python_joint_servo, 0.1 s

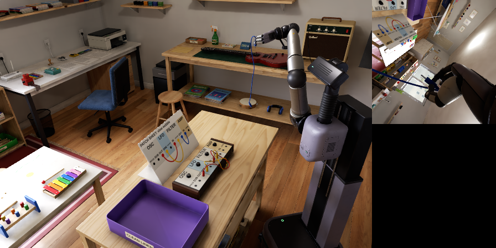R joints 157 -14 -118 80 -81 103 43, 275 -404 626, 62 -72 -32, 77 64 5, 1, tips 15 29 90, 15 47 91, 6 38 52, -9 37 47. Torso joints 701. Base. Camera 911 1057 1068, -14 -84 -52, -98 18 -4
arm.servo_j([2.748, -0.242, -2.054, 1.403, -1.419, 1.804, 0.759])
arm.gripper.move(0.001)
arm.move_thumb(0.015, 0.029, 0.090)
arm.move_index(0.015, 0.047, 0.091)
arm.move_middle(0.006, 0.038, 0.052)
arm.move_ring(-0.009, 0.037, 0.047)
torso.move(0.701)
base.move(0.000, 0.000, 0.000)

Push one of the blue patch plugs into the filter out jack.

arm.move_thumb(0.016, 0.041, 0.084)
arm.move_index(0.018, 0.034, 0.084)
